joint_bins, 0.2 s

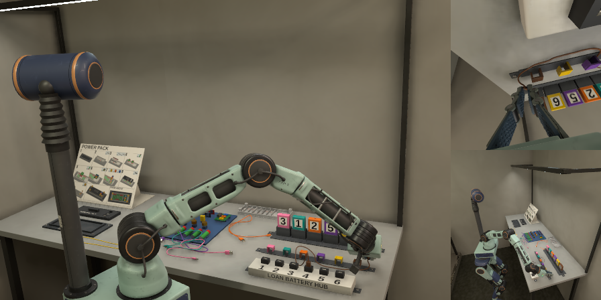R joints 35 62 -15 72 85 53 64, 681 -359 895, 74 23 -63, -29 96 0, 11. Torso joints 360. Base. Camera -633 -887 1644, 73 63 -26, 64 -77 -6

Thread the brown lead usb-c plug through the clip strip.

128 143 129 105 120 138 132 0 128 128 128 128
